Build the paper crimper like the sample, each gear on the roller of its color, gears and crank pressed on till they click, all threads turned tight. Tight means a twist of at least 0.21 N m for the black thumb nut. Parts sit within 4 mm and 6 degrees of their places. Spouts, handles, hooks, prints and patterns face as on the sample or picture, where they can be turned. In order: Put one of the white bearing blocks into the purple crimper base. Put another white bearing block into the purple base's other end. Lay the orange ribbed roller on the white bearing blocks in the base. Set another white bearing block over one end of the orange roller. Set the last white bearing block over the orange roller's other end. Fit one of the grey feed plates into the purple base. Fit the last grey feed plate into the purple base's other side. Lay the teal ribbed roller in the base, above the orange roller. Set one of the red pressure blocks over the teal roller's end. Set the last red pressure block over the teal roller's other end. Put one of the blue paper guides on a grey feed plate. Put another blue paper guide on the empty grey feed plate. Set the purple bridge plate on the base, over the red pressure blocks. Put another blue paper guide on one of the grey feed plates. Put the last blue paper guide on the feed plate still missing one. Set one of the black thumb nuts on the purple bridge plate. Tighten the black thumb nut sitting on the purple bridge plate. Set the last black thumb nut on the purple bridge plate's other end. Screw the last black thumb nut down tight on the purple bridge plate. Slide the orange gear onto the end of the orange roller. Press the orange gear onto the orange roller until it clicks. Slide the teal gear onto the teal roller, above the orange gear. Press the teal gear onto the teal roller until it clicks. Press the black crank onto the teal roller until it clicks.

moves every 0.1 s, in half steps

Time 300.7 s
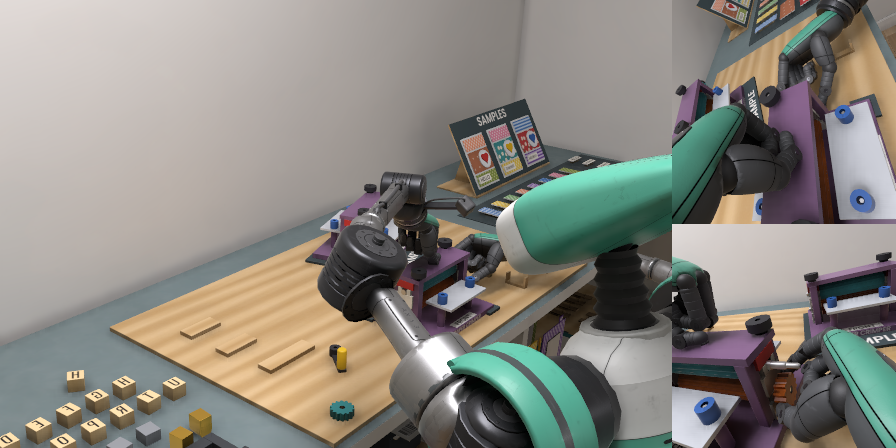C521 R562671624436555446425473561012t505532622i515573624m507545563r489543556l478542551e661653569 L542659606503600504468505406000t534434601i521458564m505459564r490463558l478463554e510614500

R497504515t500503499i499505500 L500504498
R501504516t500504498i499507500 L499502496498500502500
Rt501503499i500505500 L498504498t500514511
Rt502497499i500506500m500499502r500499501l500499501 L498508498t500511508
R501498504t507489501i501504501m500499505r501497503 Lt500510506
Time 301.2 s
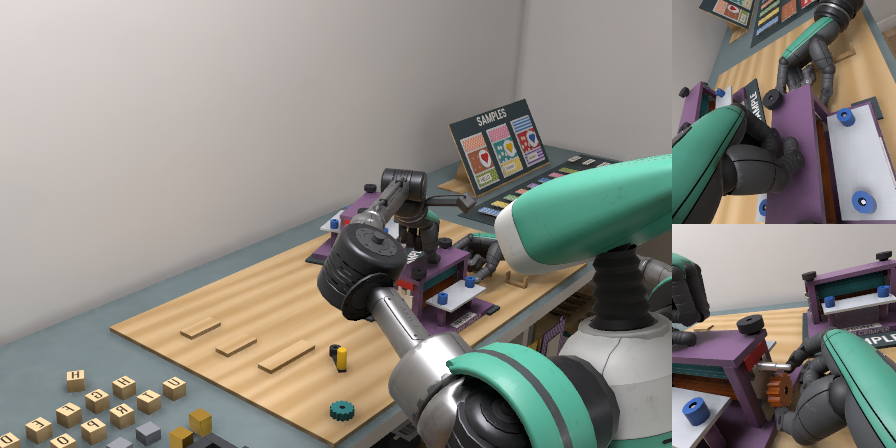C521 R563671626437555445424473560021t505527622i514582624m507545564r490542556l478541551e658653570 L542658606503600504468505406000t534439607i521458564m505459564r490463558l478463554e510613500

Rt510486502i501501501m500500506r500498506l501498505 Lt500508505
Rt511486502i501498501m500500506l501499504 Lt500508505
Rt505495502i501496501m499500506r500500503l501498504 Lt500507504
R500502502500502500500t501500501i501496501m499499505r500500502l501499503 L498506498t501506504
R505502505500504500500i500496500r500500502 L498494498t501505503
